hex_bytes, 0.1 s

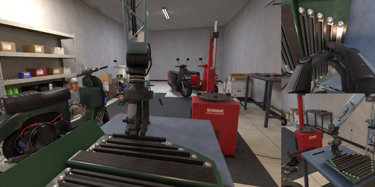R -27 252 593, -6 97 -25, 26 26 93, 3, tips 0 -8 173, 30 5 175, 0 19 178, -30 5 175. Camera 1142, 0 18 98, 100 2 0

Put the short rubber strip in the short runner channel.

7FD80B827800800800FFF800800800800800800800800800800800800
